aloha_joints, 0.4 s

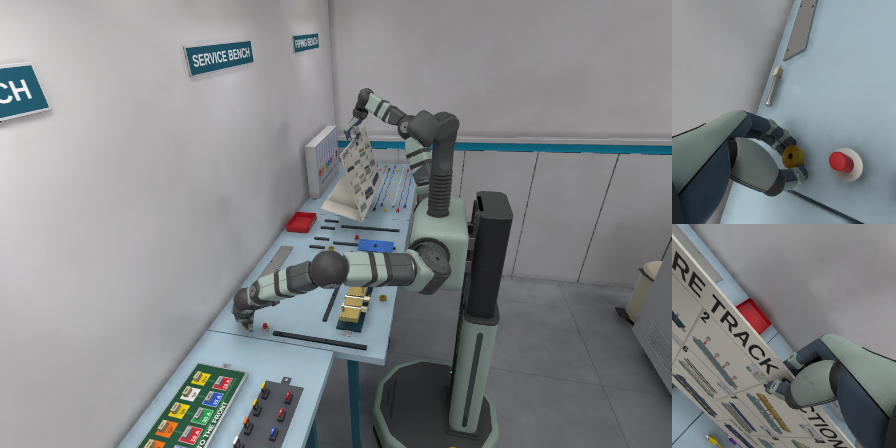R joints 165 21 -15 52 56 -82 -81, 419 -482 385, -25 0 -97, 97 0 -25, 0, tips 13 32 104, 18 42 105, 3 43 105, -10 42 102. L joints 120 37 23 74 4 -29 -70, 619 291 13, 0 0 -100, -76 65 0, 24, tips 13 -20 104, 20 -57 106, 5 -56 105, -9 -35 47. Torso joints 669. Base. Camera 75 1046 842, 25 -84 -48, -97 -26 -6
[2.087, 0.640, 0.399, 1.287, 0.075, -0.514, -1.218, 0.29, 0.013, -0.020, 0.104, 0.020, -0.057, 0.106, 0.005, -0.056, 0.105, -0.009, -0.035, 0.047, 2.874, 0.370, -0.268, 0.904, 0.978, -1.435, -1.412, 0.00, 0.013, 0.032, 0.104, 0.018, 0.042, 0.105, 0.003, 0.043, 0.105, -0.010, 0.042, 0.102, 0.669, 0.000, 0.000, 0.000]

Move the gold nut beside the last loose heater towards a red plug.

[2.087, 0.640, 0.398, 1.288, 0.074, -0.514, -1.218, 0.46, 0.013, -0.014, 0.105, 0.020, -0.064, 0.105, 0.005, -0.063, 0.105, -0.009, -0.034, 0.054, 2.873, 0.368, -0.271, 0.902, 0.977, -1.439, -1.411, 0.00, 0.016, 0.056, 0.092, 0.016, 0.022, 0.094, 0.004, 0.039, 0.104, -0.010, 0.040, 0.101, 0.670, 0.000, 0.000, 0.000]
